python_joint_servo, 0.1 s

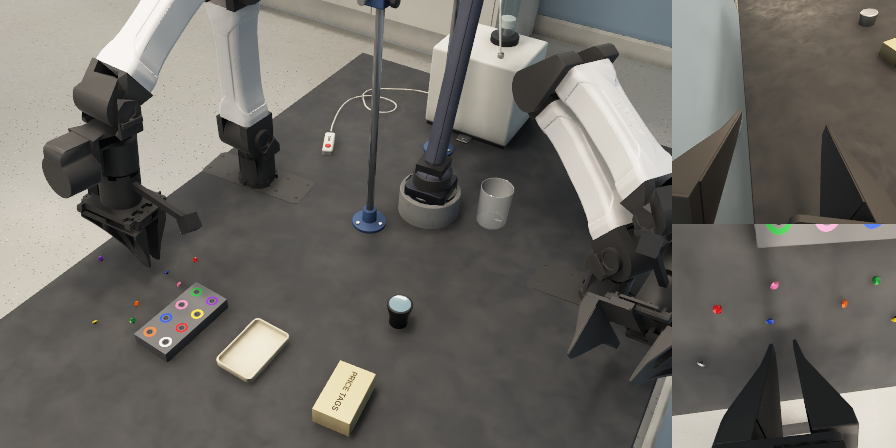R joints -8 1 124 51 93 80, 335 -306 34, 8 -7 -99, 100 3 8, 18. L joints -52 -59 173 23 34 118, 282 318 111, 89 -21 -41, -36 -87 -33, 75. Camera 846 270 732, -67 -35 -66, -47 88 1
right.servo_j([-0.147, 0.009, 2.159, 0.882, 1.626, 1.394])
right.gripper.move(0.018)
left.servo_j([-0.903, -1.030, 3.015, 0.399, 0.600, 2.054])
left.gripper.move(0.075)

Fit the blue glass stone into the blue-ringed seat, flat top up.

right.servo_j([-0.140, -0.003, 2.189, 0.902, 1.595, 1.535])
